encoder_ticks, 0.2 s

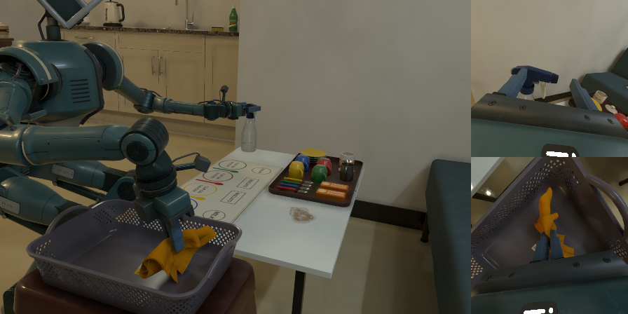R joints 65 63 -53 63 -94 88 -53, 528 -495 166, 17 20 -96, 76 -65 0, 6. L joints 17 57 -21 93 -31 -60 -91, 557 584 220, 69 72 0, 72 -69 -1, 85. Torso joints 15. Base. Camera 709 -1117 543, -12 94 -31, 99 13 4
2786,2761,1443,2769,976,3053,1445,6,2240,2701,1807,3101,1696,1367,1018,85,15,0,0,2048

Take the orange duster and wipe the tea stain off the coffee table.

2825,2761,1448,2769,971,3097,1453,5,2110,2754,1836,3118,1646,1424,1145,85,15,0,0,2048
